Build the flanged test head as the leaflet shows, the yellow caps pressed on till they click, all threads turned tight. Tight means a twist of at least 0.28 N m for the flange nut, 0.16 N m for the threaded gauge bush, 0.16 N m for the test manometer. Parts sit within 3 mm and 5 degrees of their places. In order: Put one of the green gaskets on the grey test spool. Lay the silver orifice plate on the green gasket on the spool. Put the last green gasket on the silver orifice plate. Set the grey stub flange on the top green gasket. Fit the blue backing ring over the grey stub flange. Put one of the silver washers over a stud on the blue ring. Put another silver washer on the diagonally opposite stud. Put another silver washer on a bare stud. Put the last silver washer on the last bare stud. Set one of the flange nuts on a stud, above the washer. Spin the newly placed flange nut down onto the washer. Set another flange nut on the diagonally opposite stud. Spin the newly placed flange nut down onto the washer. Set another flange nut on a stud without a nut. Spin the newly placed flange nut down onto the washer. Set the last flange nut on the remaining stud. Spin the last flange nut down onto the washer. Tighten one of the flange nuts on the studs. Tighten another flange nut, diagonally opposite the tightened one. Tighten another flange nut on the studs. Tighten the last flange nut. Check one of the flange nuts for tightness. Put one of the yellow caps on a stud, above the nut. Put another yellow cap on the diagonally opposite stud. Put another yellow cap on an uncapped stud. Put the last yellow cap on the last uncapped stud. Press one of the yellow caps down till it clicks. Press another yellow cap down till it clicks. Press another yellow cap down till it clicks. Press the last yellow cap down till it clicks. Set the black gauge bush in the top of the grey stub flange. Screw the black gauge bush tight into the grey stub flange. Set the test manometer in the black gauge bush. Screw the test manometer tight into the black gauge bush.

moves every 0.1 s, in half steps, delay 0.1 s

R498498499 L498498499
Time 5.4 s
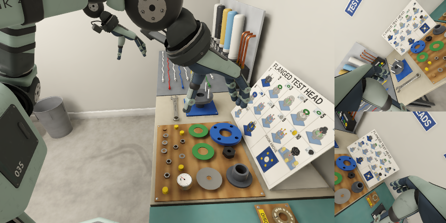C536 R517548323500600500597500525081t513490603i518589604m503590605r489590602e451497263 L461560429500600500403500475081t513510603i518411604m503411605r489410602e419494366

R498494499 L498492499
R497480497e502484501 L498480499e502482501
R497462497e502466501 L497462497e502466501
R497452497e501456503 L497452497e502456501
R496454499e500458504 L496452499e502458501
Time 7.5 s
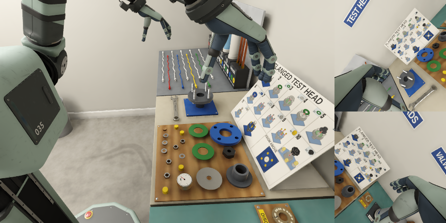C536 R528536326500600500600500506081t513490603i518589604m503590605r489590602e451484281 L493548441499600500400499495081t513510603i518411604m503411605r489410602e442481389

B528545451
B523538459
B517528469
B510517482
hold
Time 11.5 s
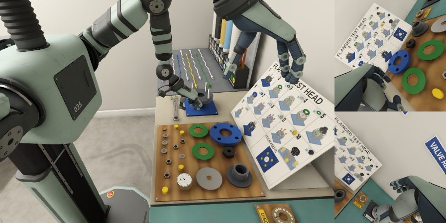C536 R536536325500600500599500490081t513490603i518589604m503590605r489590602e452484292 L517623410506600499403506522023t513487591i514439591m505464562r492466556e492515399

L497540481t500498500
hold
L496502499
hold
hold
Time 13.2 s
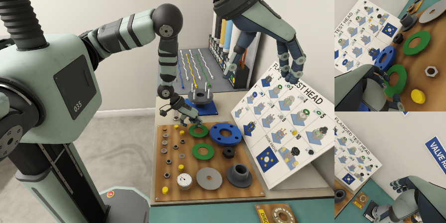C536 R536536325500600500599500490081t513490603i518589604m503590605r489590602e452484292 L518639406507600498403507523021t514484591i514437591m505464563r492466556e497529397

L498514499
hold
hold
Lt500498500i500501501
Lt500495500i500504501
hold
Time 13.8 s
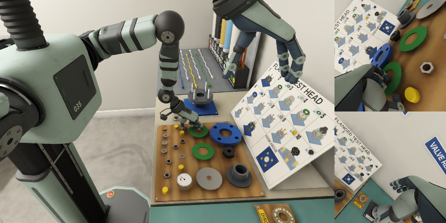C536 R536536325500600500599500490081t513490603i518589604m503590605r489590602e452484292 L518642406507600498403507523020t514483591i514438591m505464563r492466556e498530397

Li501505500
Lt501498500i501505500
Li501505500
Lt500498500i500505501
Lt500498500i500504501
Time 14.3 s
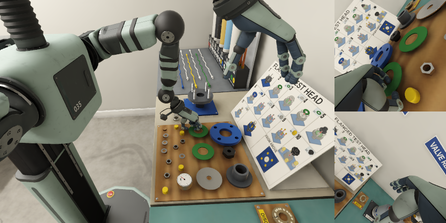C536 R536536325500600500599500490081t513490603i518589604m503590605r489590602e452484292 L518642406507600498403507523012t514479591i515444591m505464563r492466556e498530397

Lt500497500i500504501
Lt500497500i500505500
Lt500500499i500501499
Lt500498498i501504498m500500499r500500498
Lm500500497
Lt501496499r500500497
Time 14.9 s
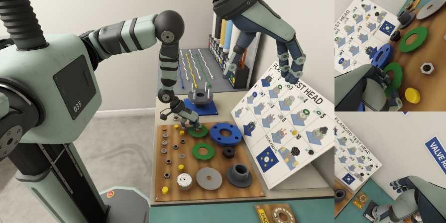C536 R536536325500600500599500490081t513490603i518589604m503590605r489590602e452484292 L518642406507600498403507523009t514477590i515447591m505464562r492466555e498530397

Lm500500497
Lt500497499m500500497r500500498
Lr500500498
Lr500499498
L497498501
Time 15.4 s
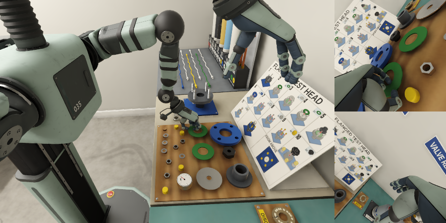C536 R536536325500600500599500490081t513490603i518589604m503590605r489590602e452484292 L518642406507600498403507523008t515476590i515447591m505464557r492466551e498530397

L497496501
L499492502
L499488502
L497474501500498500500t500497499i501506498
L499454502500496500500e486452507
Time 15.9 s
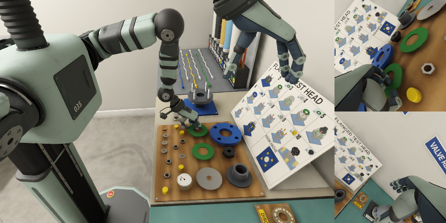C536 R536536326500600500599500490081t513490603i518589604m503590605r489590602e452484292 L518639407507600498403507523008t515476590i515447592m505464557r492465551e497528397

L500426506500492500500t500495498i501507497m500499498r500500498e474420516
L500406515500488500500t500494498i501508496m500500498
L501398529499484502500
L505400541499484502500t500493498i501509496m500500498r500499498
L509410558500484500500
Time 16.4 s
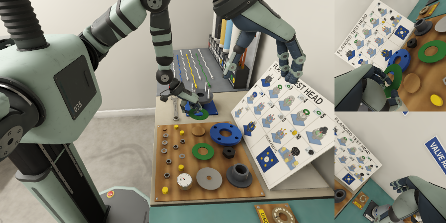C536 R536536325500600500599500490081t513490603i518589604m503590605r489590602e452484292 L519616412506600499401506512008t515476590i515447592m506463555r492465549e486504400

L513422574500484500500
L516442590497484501500i502509495m500499498
L518460600497484501500
L520482607500484500500
L520500607500484500500
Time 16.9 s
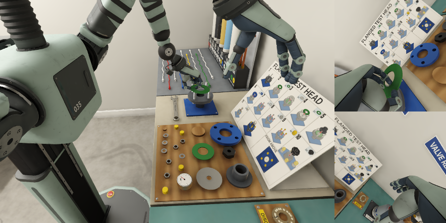C536 R536536326500600500599500490081t513490603i518589604m503590605r489590602e452484292 L523602436506600499400506497009t515476591i515447592m506462553r492464548e479493416

L518522600500484500500e527534562
L516536588500484500500
L510540560500488500500
L504534532500492500500
L500520511
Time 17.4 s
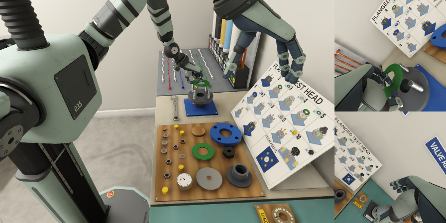C536 R536536326500600500599500490081t513490603i518589604m503590605r489590602e452484292 L527611456505600498401505485009t515476591i515447592m506462552r492464548e485503430

hold
hold
hold
hold
hold
L497498497
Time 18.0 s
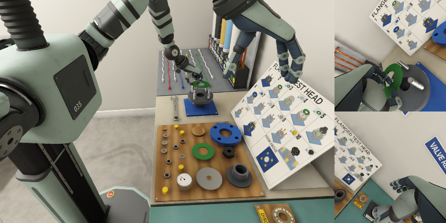C536 R536536326500600500599500490081t513490603i518589604m503590605r489590602e452484292 L527612456505600499401505484009t515476591i515447592m506462552r492464548e485503430

hold
hold
hold
L498500495502500494500
L497500492504500491500
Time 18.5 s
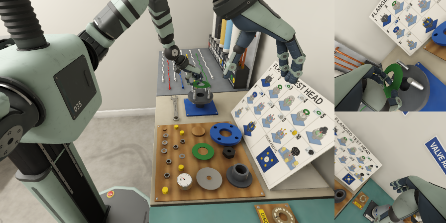C536 R536536326500600500599500490081t513490603i518589604m503590605r489590602e452484292 L527612456507600499401507484009t515476591i515447592m506462552r492464548e485503430

L497502492502500490500
L499502493502500490500
L498504495
L499506497
L499510497
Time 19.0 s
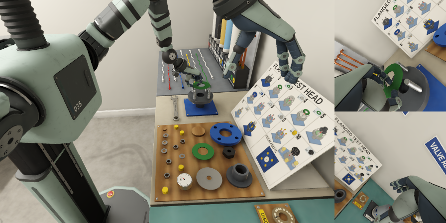C536 R536536326500600500599500490081t513490603i518589604m503590605r489590602e452484292 L527613455513599501402513484009t515476591i515447592m506462552r492464548e486505431

L499514497
L498526499
L496536499
L496542499
L498540499
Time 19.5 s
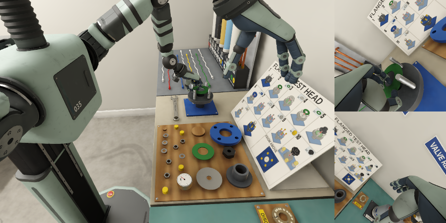C536 R536536326500600500599500490081t513490603i518589604m503590605r489590602e452484292 L527621455513599501402513484009t515476591i515447592m506462552r492464548e490512434

L498532499
L498520499
hold
hold
hold
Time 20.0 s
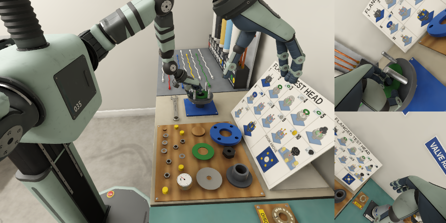C536 R536535326500600500599500490081t513490603i518589604m503590605r489590602e452484292 L527626455513599501402513484009t515476591i515447592m506462552r492464548e492516435

hold
Lt500497499i500505497
Lt500499500i500501500
Lt500501500i500499500
hold
Lt500502500i500499500
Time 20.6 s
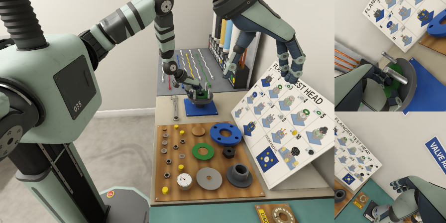C536 R536536326500600500599500490081t513490603i518589604m503590605r489590602e452484292 L527626455513599501402513484009t515476590i515446592m506462552r492464548e492516435

Lt500503500i500498500
Lt499507501i499495500
Lt499510502i499493499m500501504r500501504
Lt499509501m500500505
Lt499508500m500500505r500501505
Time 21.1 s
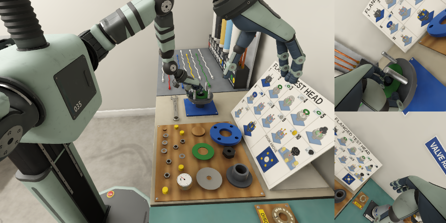C536 R536536326500600500599500490081t513490603i518589604m503590605r489590602e452484292 L527626455513599501402513484019t514483590i514440592m506463555r492465550e492516435

L496502499t500506501i500499500m500500505r500501504
Lt500504501m500500504r500501504
Lt501503501m500501504
hold
hold
L496484499t501502501
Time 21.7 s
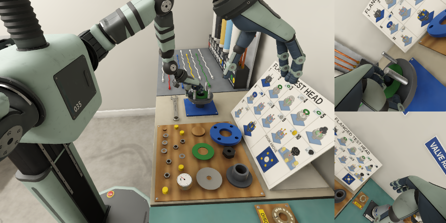C536 R536536326500600500599500490081t513490603i518589604m503590605r489590602e452484292 L527626455513599501402513484021t513485590i514439592m506463562r492466555e492516435

L496460499
L498430499501500498500t500498500
L498410495t500496499
L496410473500502500500t500495499
L493422448500504500500t499500500i499497500
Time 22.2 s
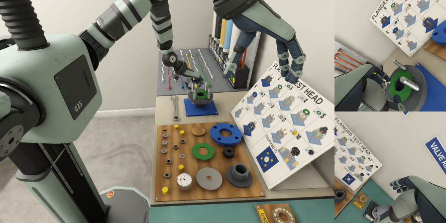C536 R536535326500600500599500490081t513490603i518589604m503590605r489590602e452484292 L527611454513599501402513484021t514485591i514439592m506464562r492466555e484501429

L493450422501506503500t499505500i499494500
L492480402501508503500e491482404
L491502393501508503500
L489512392499506502500
L488518394499506502500e491510410
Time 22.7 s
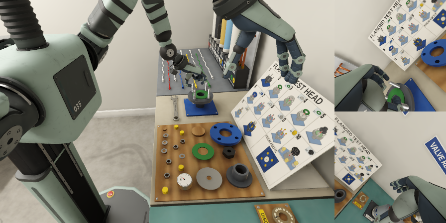C536 R536536326500600500599500490081t513490603i518589604m503590605r489590602e452484292 L526603430511599501401511491027t513488591i513433592m506464562r492466555e480495404

L488520396501508503500e486506432
L490522397501508503500e485502451
L491526397499506502500e491506462
L491528397499506502500e497512469
L491528397501508503500e506518474
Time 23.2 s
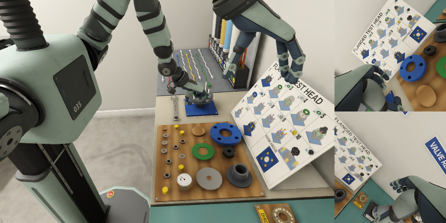C536 R536536325500600500599500490081t513490603i518589604m503590605r489590602e452484292 L524609402509600500401509497028t513489591i513433592m506464562r492466555e477497390

L491530397501508503500e514524480
L491532397499506502500e522532487
L491532399499506502500e528540490
L491534399499508502500e533548492
L491536399500508500500e537556493
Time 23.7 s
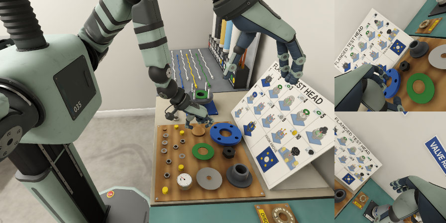C536 R536536325500600500599500490081t513490603i518589604m503590605r489590602e452484292 L522618372507600499400507504028t513489591i513433592m506464562r492466555e482506386

L490536401502508501500e538566491
L492536406502508501500e536572491
L493536415499506502500e533574494
L494530435499504502500e524562494
L496522457500504500500e518550499
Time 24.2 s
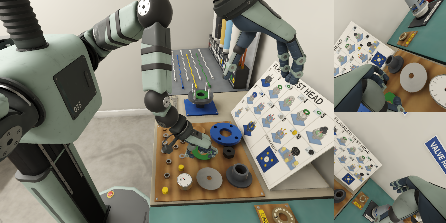C536 R536536325500600501599500490081t513490603i518589604m503590605r489590602e452484292 L520627350505600500401505509028t513489591i513433592m506464562r492466555e491523384

L495512481
hold
L498498499498500499500
hold
hold
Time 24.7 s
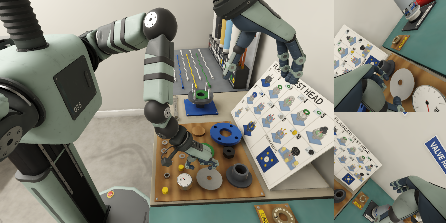C536 R536536325500600500599500490081t513490603i518589604m503590605r489590602e452484292 L520630346505600499401505510028t513489591i513433592m506464562r492466555e492527383

hold
L499498504
L500498506
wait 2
L497500501
hold
L498508499e507514505
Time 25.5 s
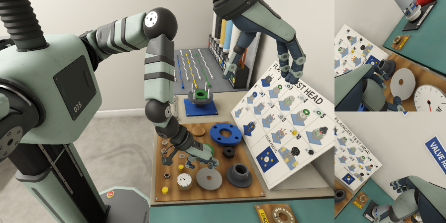C536 R536536325500600500599500490081t513490603i518589604m503590605r489590602e452484292 L520630346505600499401505510028t513489591i513433592m506464562r492466555e492527384

L501526496e514536508
L501538496e518554509
L501542496e516556513
L501538498e512548513
L498532499
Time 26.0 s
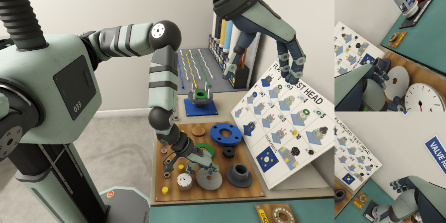C536 R536536325500600501599500490081t513490603i518589604m503590605r489590602e452484292 L521638345505600500401505510028t513489591i513433592m506464562r492466555e496538386

L497520501
hold
hold
hold
L497504501t500497500i500503501
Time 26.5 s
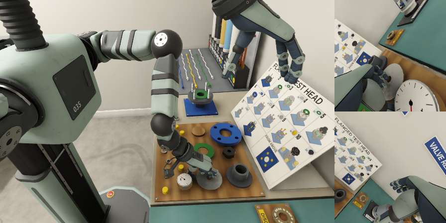C536 R536535325500600500599500490081t513490603i518589604m503590605r489590602e452484292 L521641345506600500401506510028t513489591i513433591m506464562r492466555e496541386

Lt501495500i501505501
hold
Li501505501
Lt499502500i500505500
Lt499503500
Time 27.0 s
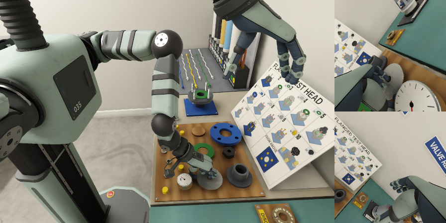C536 R536536325500600500599500490081t513490603i518589604m503590605r489590602e452484292 L521641345506600500401506510021t514484591i514438591m506464562r492466555e496541386

Li500505501
Lt500499500i500502500
Lt501492498i501507498m500500499r500500498
Lt501485496i502512495m500500497
Lt502481494i503516492r500500497
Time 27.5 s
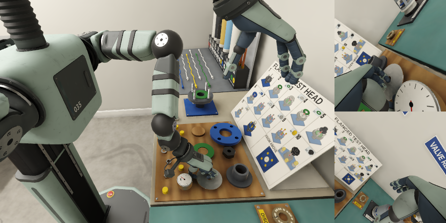C536 R536536325500600500599500490081t513490603i518589604m503590605r489590602e452484292 L521642345506600500401506510018t513483590i514442590m506463561r492466554e496541386

Lm500500497
Lt502482495i503518491m500500497r500500498
Li504519491r500500498
Lm500500497r500500498
Lr500500498
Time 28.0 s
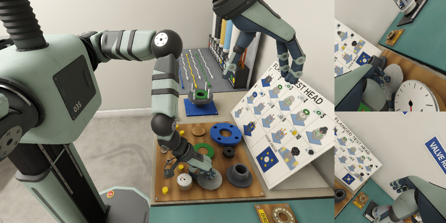C536 R536535325500600500599500490081t513490603i518589604m503590605r489590602e452484292 L521641345506600500401506510016t513481590i518441592m506463557r492466551e496541386

hold
Lt504483495m500500498r500500498
L496502500
hold
L497500501t506484494m500499499r500499499
L497498501
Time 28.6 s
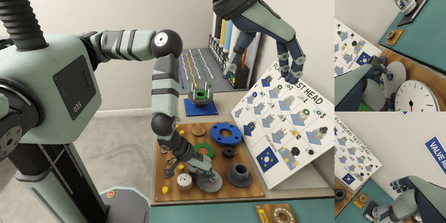C536 R536536325500600500599500490081t513490603i518589604m503590605r489590602e452484292 L521641345505600500401506510015t511481590i521442592m506463554r492466548e496540386

Lt507487496i496516491
L497496501t507489496r500499500
L497494501
L499484504t505489496i500515492m500500501
L498466506
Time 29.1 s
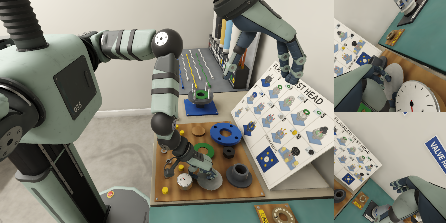C536 R536536325500600500599500490081t513490603i518589604m503590605r489590602e452484292 L521640345505600500401505510017t516481591i515441592m506462553r492465548e496539386

L500444517500498500500
L500426537500496500500t499488496
L502418559500494500500
L503422579501492498500t499486496i503516492
L505434590499492497500
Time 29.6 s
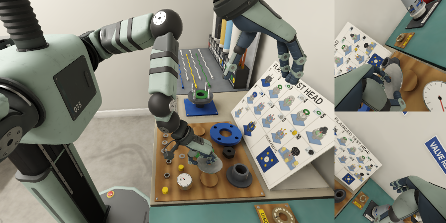C536 R536536325500600501599500490081t513490603i518589604m503590605r489590602e452484292 L521624354505600500400505507017t518481591i515441592m506462554r492465548e496523397

L506446597500494500500t499485495i503517491e497454598
L506454604500494500500i502518489
L505460605500492500500t499484494i501519489m500500499
L505464605500492500500
L506466608501494498500t502483493i498520487r500499499
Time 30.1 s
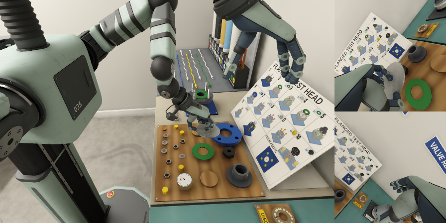C536 R536536325500600500599500490081t513490603i518589604m503590605r489590602e452484292 L523611381506600500400506500017t515481591i521442593m506462554r492465548e492512425

L506470608501494498500e460494628
L506476608500492500500
L507480611500492500500i502519488
L507482611501494498500
L506486610501494498500t499489496i500506501
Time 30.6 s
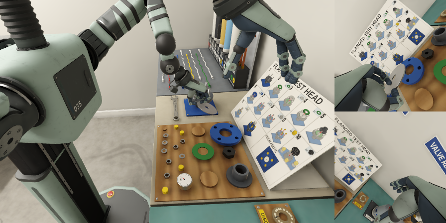C536 R536536326500600500599500490081t513490603i518589604m503590605r489590602e452484292 L525604411506600500400506494000t517469586i518458582m506462553r492464547e476513459

L506490610500492500500t499491498i500504504e413550605
L504494575t497508504i497494509m500501509r500503508e438542568
L499498530t499506503i497497506
L499498502503500499500t499503503i496500504
Lt500500502r500500503
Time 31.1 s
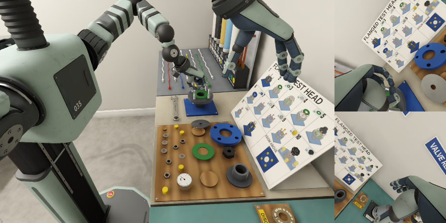C536 R536535326500600500599500490081t513490603i518589604m503590605r489590602e452484292 L526603430506600500401506490000t515472590i517455591m506464561r492467554e463521474

Lt500496501i500503500
Lt500494500
hold
R496498499 L496508494t500501500i499494500
L495526485500498500500t500506500i499491500
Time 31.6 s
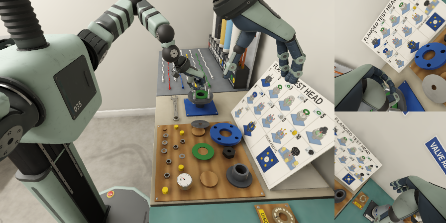C536 R536535326500600500599500490081t513490603i518589604m503590605r489590602e452484292 L526603429507600501401507490000t514467591i516457592m506464562r492466555e464521473

L493552475t500510499i498488499
L490574466499496502500t499511500i498488499
L485588462499494502500t499512500i498488500
L484592459499494502500t499511500i499488500
L486580464500494500500t499510500i499491500
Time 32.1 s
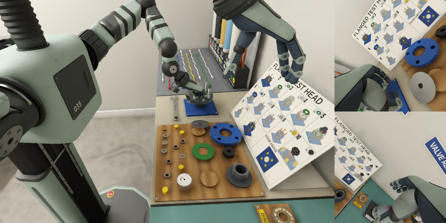C536 R536536325500600500599500490081t513490603i518589604m503590605r489590602e452484292 L524621422505600501401506487016t514481591i514440591m506463562r492466555e480526462

L490560472
L493534484500498500500e523530481
L494512493e505514498
Le499504502
L498498499
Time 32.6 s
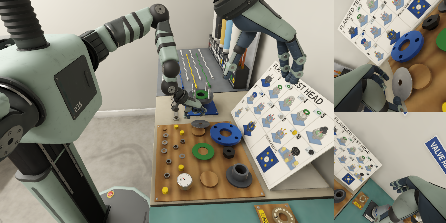C536 R536535326500600500599500490081t513490603i518589604m503590605r489590602e452484292 L522632417505600501401505484028t513489591i513433591m506463562r492466555e487532456

hold
R499500497 L498502499496502500500
L497506501491504501500
L499510504485506500500
L500516504477510499500
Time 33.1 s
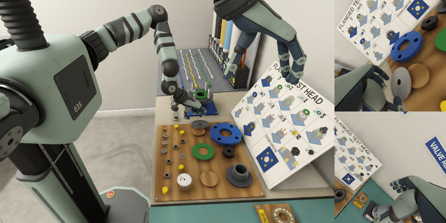C536 R536536325500600500599500490081t513490603i518589604m503590605r489590602e452484292 L523634417505600497401504486028t513489591i513433591m506463562r492466555e483534462

L500518504472514500500
L502518505472514500500
L501518503477512497500
L500518500486508499500
L500518496492504499500
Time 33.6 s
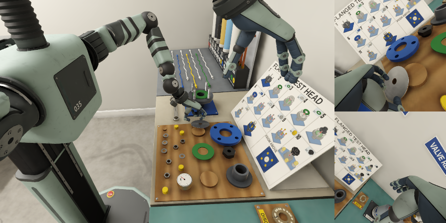C536 R536536326500600500599500490081t513490603i518589604m503590605r489590602e452484292 L523639418504597475400503496028t513489591i513433591m506463562r492466555e473541472

L499520493
L497518492
hold
L498500499
hold
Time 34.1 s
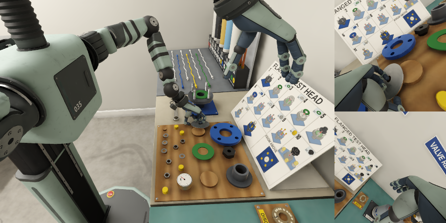C536 R536536326500600500599500490081t513490603i518589604m503590605r489590602e452484292 L523643417503596472400503497028t513489591i513433591m506463562r492466555e475544471

Lt500496499i500503500
Lt501494499i501505500
Lt501495500
Li501505500
Li500505500
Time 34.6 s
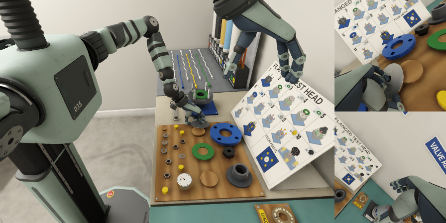C536 R536536326500600500599500490081t513490603i518589604m503590605r489590602e452484292 L523643417503596472400503497020t514483591i514438591m506463562r492466555e475544471

Lt500499500i500505500
Lt500501500i499500500
Lt500496498i501505498m500500499r500500499
Lt501489497i502510496m500500497r500500498
Lt501490497
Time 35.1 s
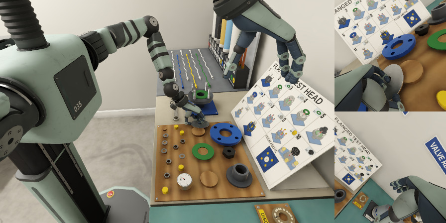C536 R536536326500600500599500490081t513490603i518589604m503590605r489590602e452484292 L523643417503596472400503497018t514483590i514441591m506463561r492466555e475544471

Lt500491498m500500497r500500497
Lm500500497
Lr500500498
Lm500500497r500500498
hold
Lm500500497r500500498
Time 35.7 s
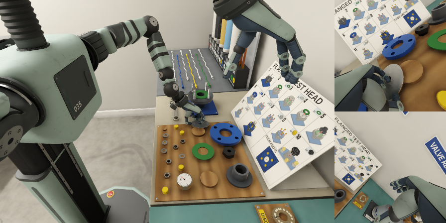C536 R536536326500600500599500490081t513490603i518589604m503590605r489590602e452484292 L523643417503596472400503497017t514482591i514441591m506463556r492466550e475544471

hold
Lr500500498
L499496497m500499499r500499498
hold
L498494499
L498494499
L496494499t501492498m500500499r499499499
